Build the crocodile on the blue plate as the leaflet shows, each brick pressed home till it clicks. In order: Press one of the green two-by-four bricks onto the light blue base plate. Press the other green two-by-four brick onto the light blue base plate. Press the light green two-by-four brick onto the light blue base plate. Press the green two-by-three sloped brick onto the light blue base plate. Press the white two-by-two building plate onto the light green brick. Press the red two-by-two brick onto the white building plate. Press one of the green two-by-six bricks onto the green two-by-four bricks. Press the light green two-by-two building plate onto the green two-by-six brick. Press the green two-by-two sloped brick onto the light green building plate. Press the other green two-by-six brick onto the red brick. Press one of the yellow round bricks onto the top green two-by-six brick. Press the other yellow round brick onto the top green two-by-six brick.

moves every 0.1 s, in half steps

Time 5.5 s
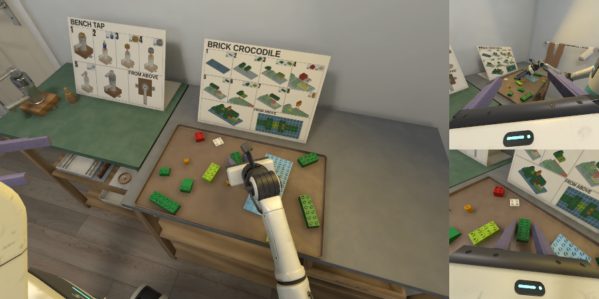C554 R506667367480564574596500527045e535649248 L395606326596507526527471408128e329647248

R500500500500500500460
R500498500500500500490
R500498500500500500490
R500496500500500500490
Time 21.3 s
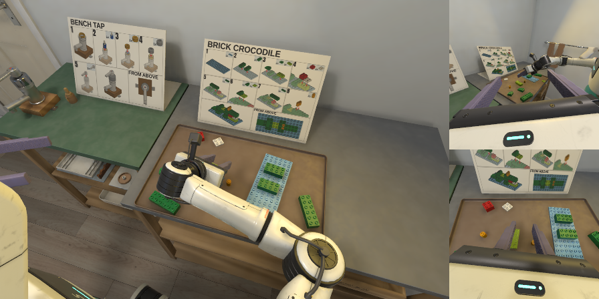C554 R492655355534570563588500453046e533612274 L395606326596507526527471408128e329647248

R466534499496502501500e472486518
R485522499e489496506
hold
hold
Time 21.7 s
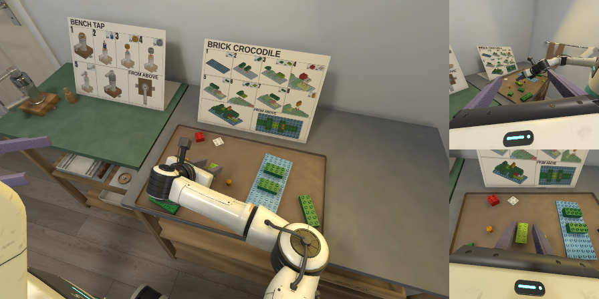C554 R487660355534571562588500452046e529610276 L395606326596507526527472408128e330647248

hold
hold
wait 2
R498520501
R496538499
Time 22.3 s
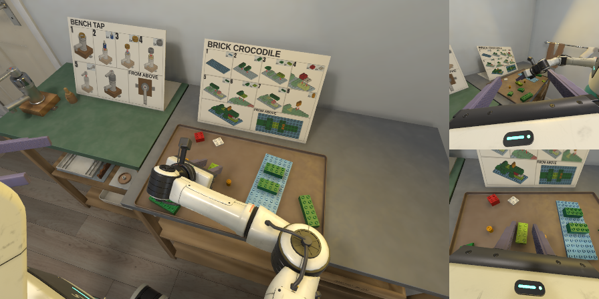C554 R487661355534571562588500452046e529611276 L395606326596507526527471408128e330647248

R496536499
R498524501
hold
R500504500
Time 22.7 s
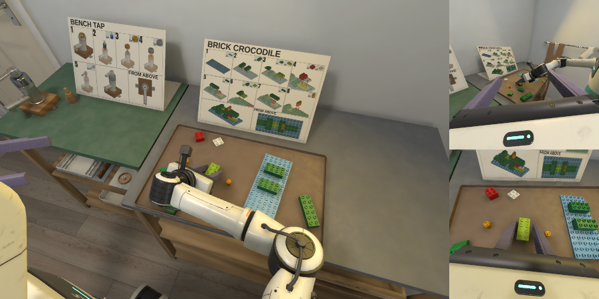C554 R486667355534571562588500452046e528614276 L395606326596507526527471408128e330647248

hold
R500500500500498500460
R500498500500498500460
R500498500500500500460
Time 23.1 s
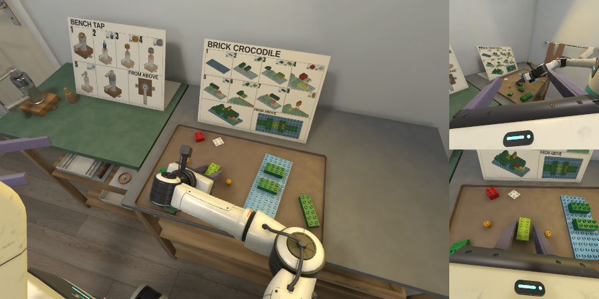C554 R486667355534571562588500453046e529614276 L395606326596507526527471408128e330647248

hold
R500500500500500500469
hold
R500488500
R500466500
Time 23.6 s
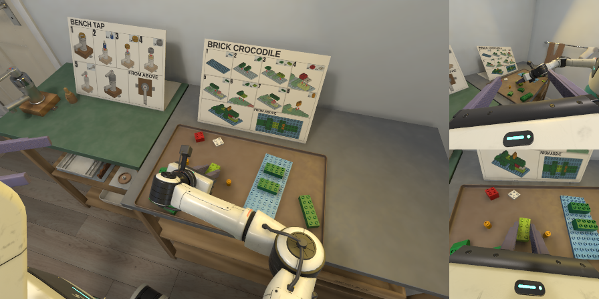C554 R486666355534571562588500453031e529614276 L395606326596507526527471408128e330647248

R511444494
R528430482500498500500
R551434470
R569454460500496500500e574470458
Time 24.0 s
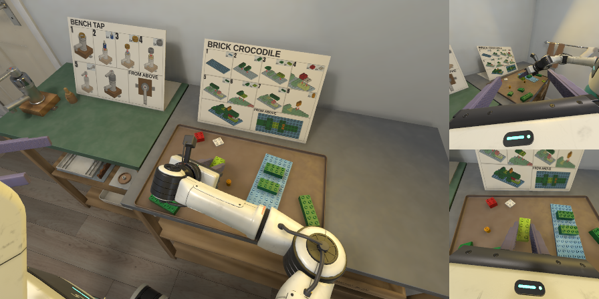C554 R492652351533570563589500454031e536607273 L395606326596507526527471408128e330647248

R581476451
R584488448498496501500
R584500448
R584512448500498500500
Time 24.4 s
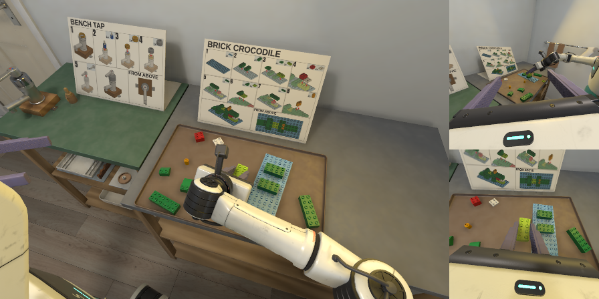C554 R510649340530571564590500457031e554605258 L395606326596507526527471408128e329647248

R581526451499496498500
R576544455499496498500
R554552467e536512433
R526552483500498500500
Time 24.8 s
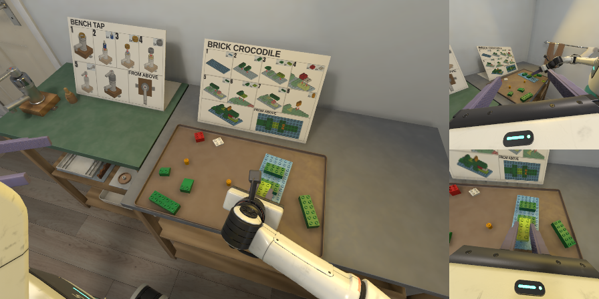C554 R525657331529570565591500459031e565607241 L395606325596507526527472408128e329647248

R507540496
hold
hold
hold
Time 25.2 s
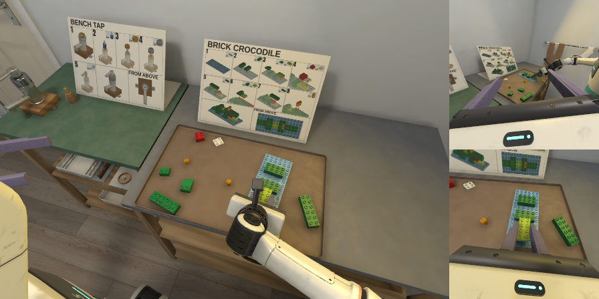C554 R526662330529571565591500459031e565609239 L395606326596507526527471408128e329647248

R500500500
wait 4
R501502502
R501504504
R501506504
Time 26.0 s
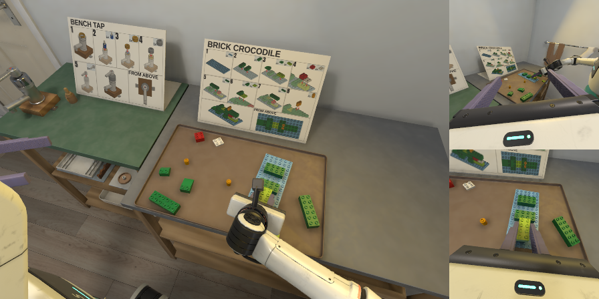C554 R526663330529571565591500459031e565610239 L395606326596507526527471408128e329647248

R501506502
R500508500
R500510500
R500512500
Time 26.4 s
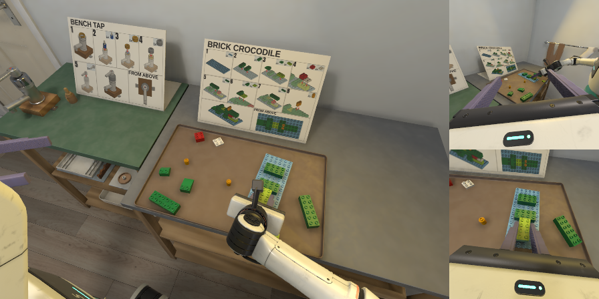C554 R526665331529570565591500459031e565611239 L395606326596507526527471408128e329647248

R499510498
R501510497
hold
hold
R501528497496500501500
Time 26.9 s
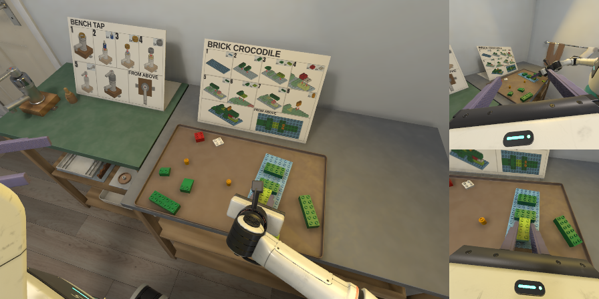C554 R526665331529570565591500459031e565611239 L395606325596507526527472408128e329647248

R501542497494500502500
R501544497492500503500
R501542497491500503500
R501542497489500504500
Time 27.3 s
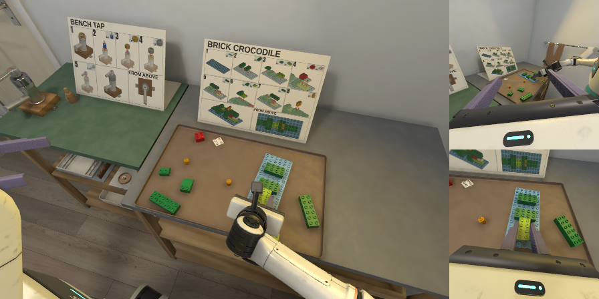C554 R526666331529570566591500459031e565612239 L395606325596507526527472408128e330647248

hold
R501532497492500503500
R501522497494500502500
R501520497496500501500
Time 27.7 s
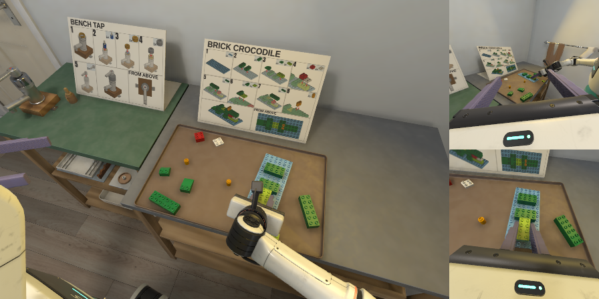C554 R526666331529570565591500459031e565612239 L395606325596507526527472408128e330647248

hold
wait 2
R499510498498500501500
R499502498500500500511
hold
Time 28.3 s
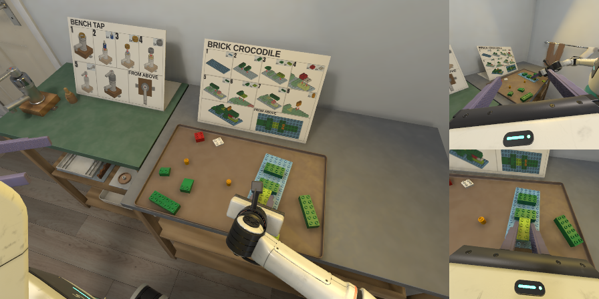C554 R526666331529570565591500459031e565612239 L395606326596507526527471408128e329647248

hold
hold
hold
R503498501
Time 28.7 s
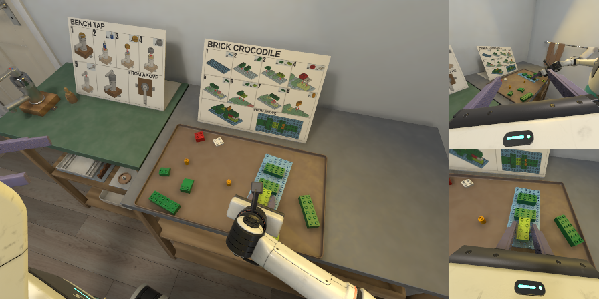C554 R526666331529570565591500459042e565612239 L395606326596507526527471408128e329647248

hold
hold
hold
R498476501
R492450503e501472510
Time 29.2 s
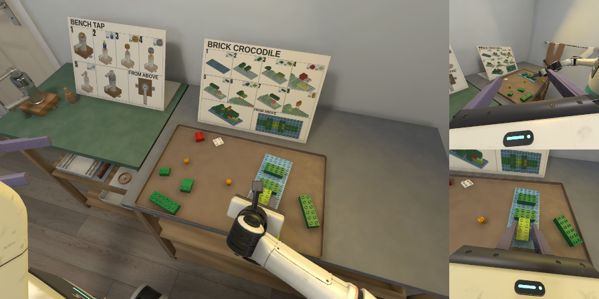C554 R527664331529570565591500459042e565611239 L395606326596507526527471408128e329647248

R459444510502494499500e490474531
R424452518504490499504e475482555
R405464524504490499500
R396478525502490499500
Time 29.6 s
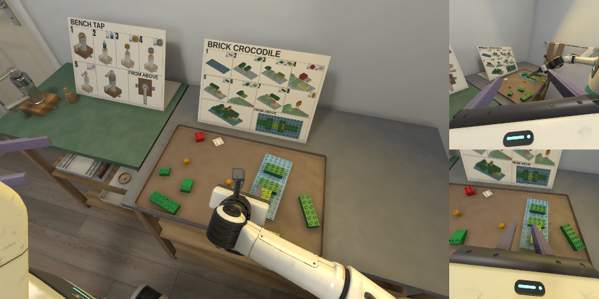C554 R513653334526568568594500465042e560607250 L395606326596507526527471408128e329647248

R395490526502490499500
R395496526504490499500
R395502526504490499500e430506566
R395508526504490501500e424504562
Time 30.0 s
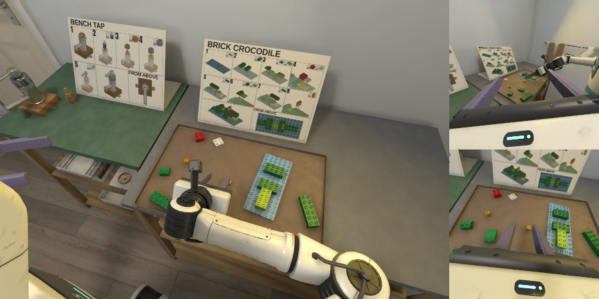C554 R489652340521567571596500472046e545608266 L395606326596507526527472408128e329647248

R395516526504490501500
R402526521504490499500
R427530516504490499500
R455534509503492501500
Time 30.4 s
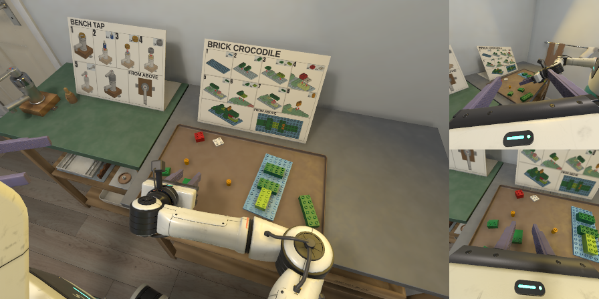C554 R469657345517565574598499478046e530612276 L395606326596507526527471408128e329647248

R480522505
R494508502
hold
hold
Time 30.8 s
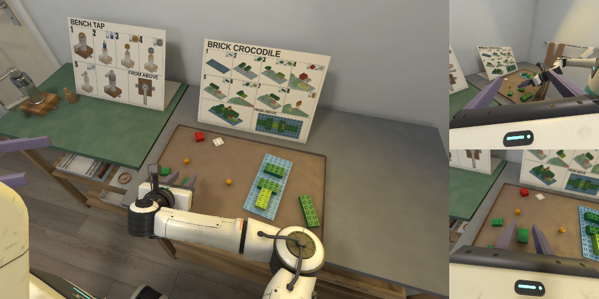C554 R466660345515564575598500480046e529614276 L395606326596507526527471408128e329647248

R502520499
R504538499500498500500
R502536499e501510496
R500524500e498496501
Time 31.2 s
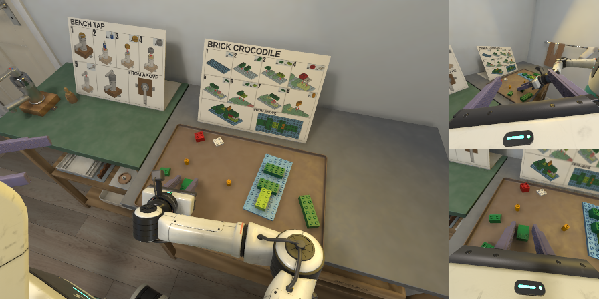C554 R467666345515564575598500481046e529616275 L395606326596507526527472408128e329647248

R500512500e499492503
hold
hold
R500498500500500500460
R500500500500500500460
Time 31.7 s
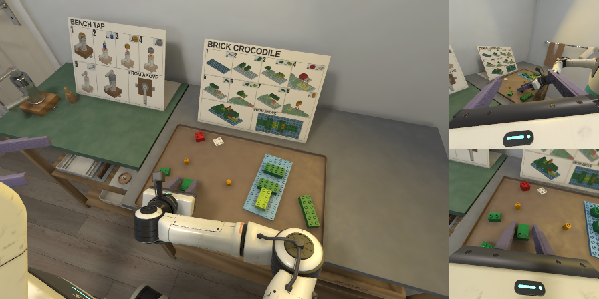C554 R467667345515564575598500481046e529615275 L395606326596507526527471408128e330647248

R500500500500500500460
hold
R500500500500500500461
hold
R500496500
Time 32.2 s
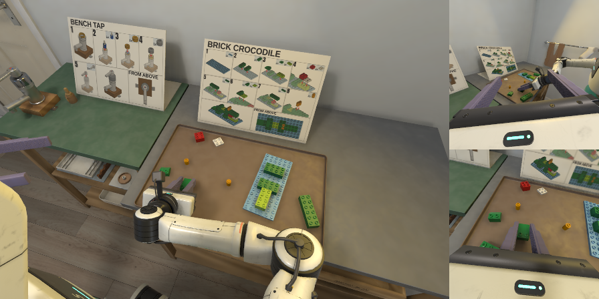C554 R467667345515564575598500481031e529615275 L395606326596507526527471408128e329647248

R500478500
R504454501
R522436507500504500500
R544430512500506500500
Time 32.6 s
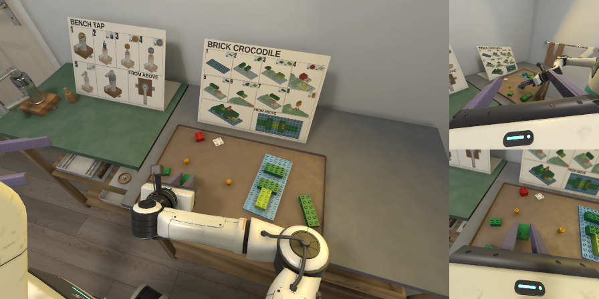C554 R467660345515564575598500481031e531611276 L395606326596507526527471408128e329647248

R566442520500506500500
R582460525500508500500
R589474526500508500500
R594480527502508499500
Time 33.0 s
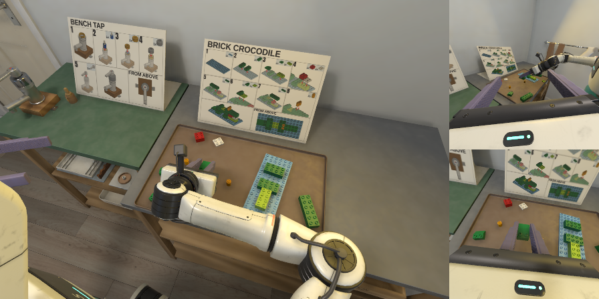C554 R483649350519565574597500475031e541605270 L395606326596507526527471408128e330647248

R596488528501508497500e547482465
R594492529500506500500
R594496527500506500500
R596502526500508500500
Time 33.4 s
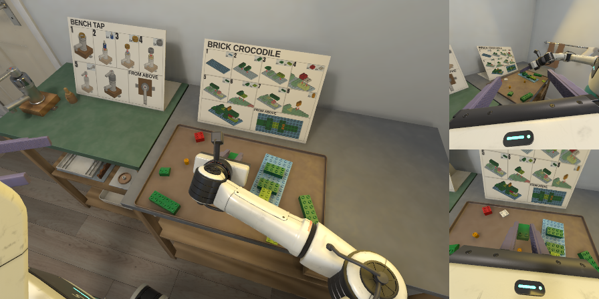C554 R506646357523564573595500470031e551602262 L395606326596507526527471408128e329647248

R594506529500508500500
R594510529500506500500
R594518527502506499500
R591526524502508499500
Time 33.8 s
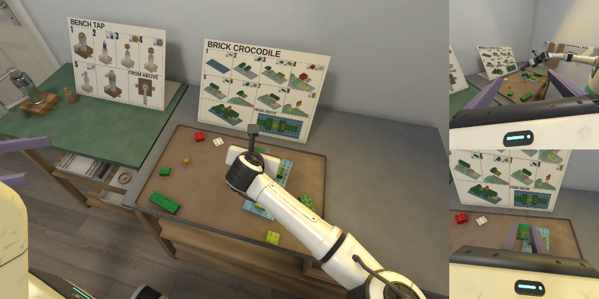C554 R527649363527564572594500465031e556604256 L395606326596507526527471408128e329647248

R584538524500508500500e511510483
R573550522500508500500e504512492
R544552512
R516546503
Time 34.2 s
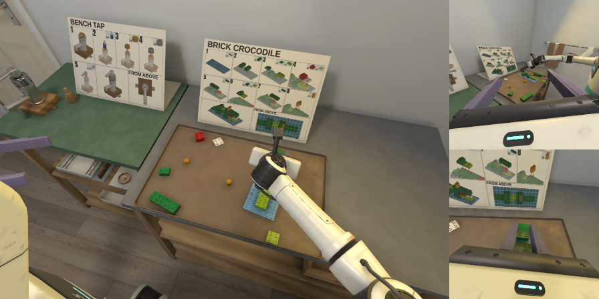C554 R543659367531564570592500460031e557607254 L395606326596507526527472408128e329647248

R502528499
hold
hold
hold
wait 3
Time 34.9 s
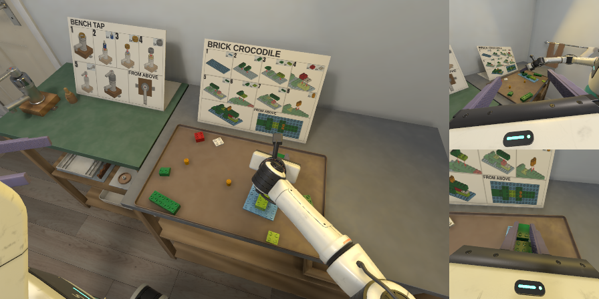C554 R543662367531564570592500460031e557609254 L395606326596507526527471408128e329647248

R499502496
R496504495
R498506494
R499506498
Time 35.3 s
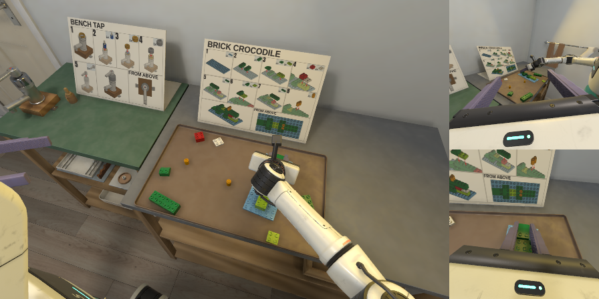C554 R542663366531564570592500460031e557609253 L395606326596507526527471408128e329647248

R500508500
R500510500
R500512500
R500510500
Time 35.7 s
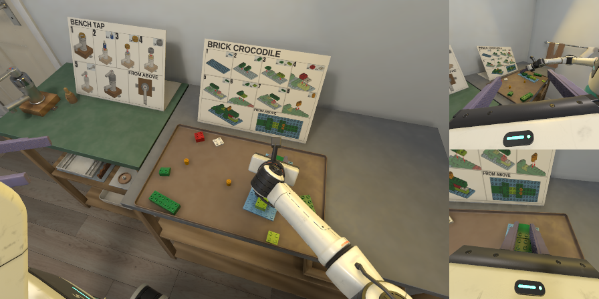C554 R542665366531564570592500460031e557610253 L395606326596507526527471408128e329647248

R500510500
hold
hold
R500524500
R500536500496500501500
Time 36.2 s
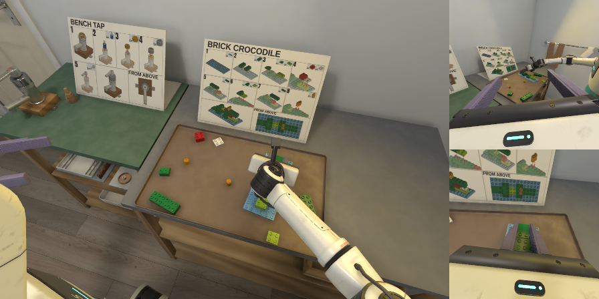C554 R542665366531563571592500460031e557611253 L395606325596507526527472408128e329647248

R500538500494500502500
R499536498492500503500
R499536498492500503500
R499534498
R499526498
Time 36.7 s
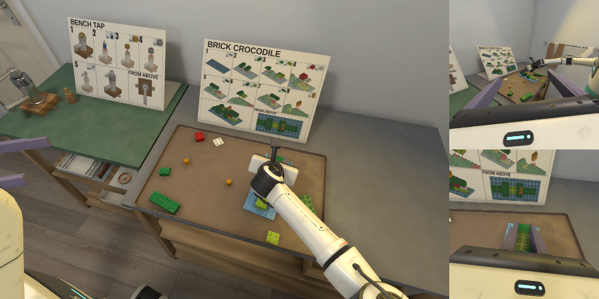C554 R542666366531564570591500460031e556611254 L395606325596507526527472408128e330647248

R499516498496500501500
hold
R499514498
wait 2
R499508498498500501500
R499502498500500500511
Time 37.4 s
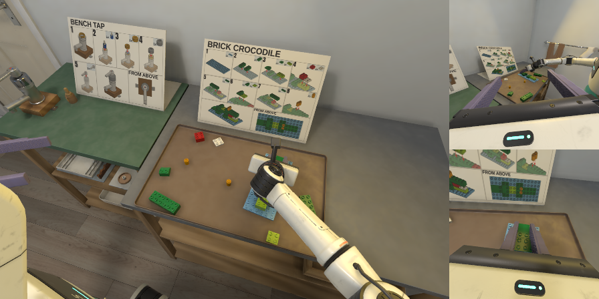C554 R542666366531564570591500460031e556611253 L395606325596507526527472408128e329647248

hold
R500502500
hold
hold
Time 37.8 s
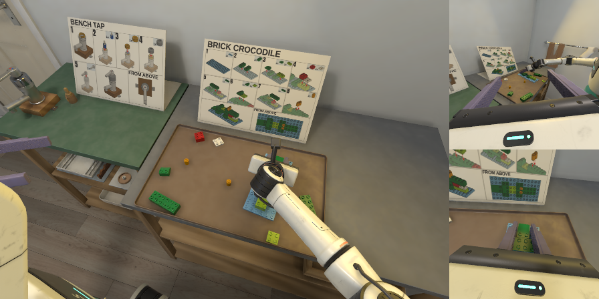C554 R542666366531564570591500460037e556611253 L395606326596507526527471408128e329647248

hold
hold
hold
R500476500
R494454502500496500500
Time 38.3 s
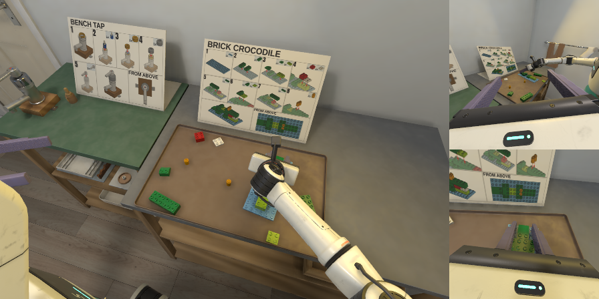C554 R542662366531564570592500460042e557610253 L395606326596507526527471408128e329647248

R467444515500480500500e505466502
R438448530500464500504e501462508
R418460539500458500500
R409476542500458500500
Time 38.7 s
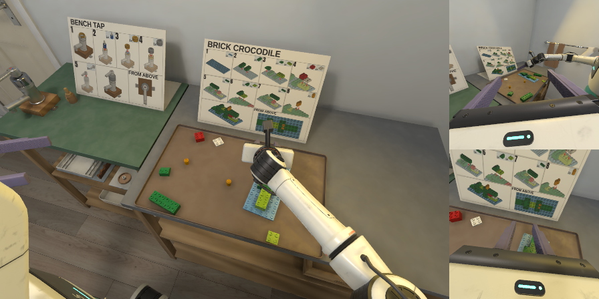C554 R531653372515564575598500481046e556604255 L395606326596507526527471408128e329647248

R402488542500460500500
R404494541500460500500
R404502541500460500500
R404508541501460502500
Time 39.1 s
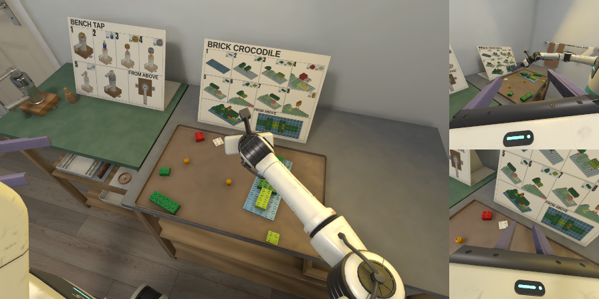C554 R507652382489564576599500515046e549603263 L395606326596507526527472408128e329647248

R405518539501460502500e454504539
R412526534500460500500e449514536
R436530524502466499500
R462534513502474499500
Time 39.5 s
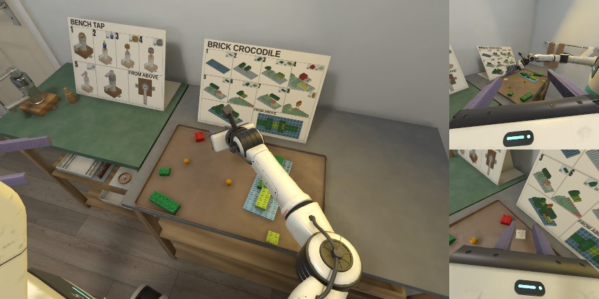C554 R490658389468564570591500541046e539607271 L395606326596507526527471408128e329647248

R484524503502486499500
R494508500
hold
hold
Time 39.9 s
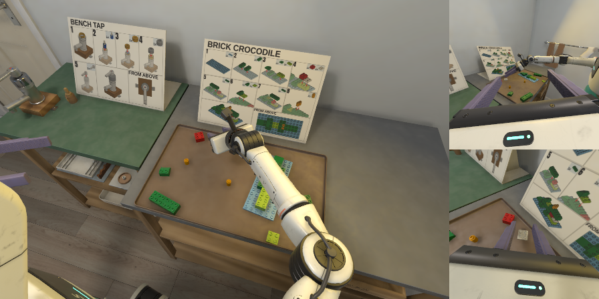C554 R489660389466564569590500545046e537609272 L395606326596507526527471408128e329647248

R502526499498496501500
R502548499
R501546497500498500500
R502526499
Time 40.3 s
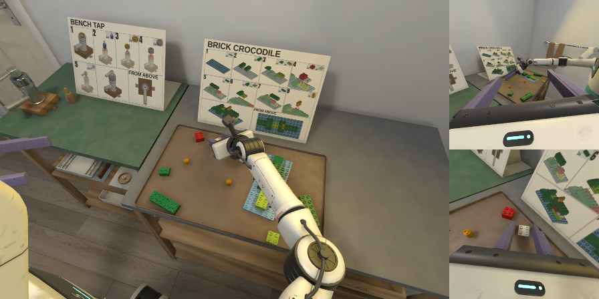C554 R489668389464564568589500547046e535614272 L395606326596507526527471408128e329647248

R502512499
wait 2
R500500500500500500460
R500500500500500500460
R500500500500500500460
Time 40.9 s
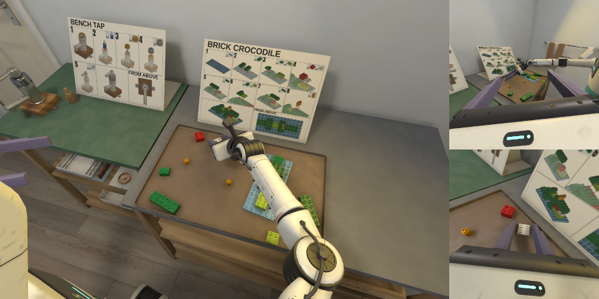C554 R489668389464564568589500546046e535615272 L395606326596507526527471408128e329647248

hold
R500500500500500500469
hold
R500496500
R500474500
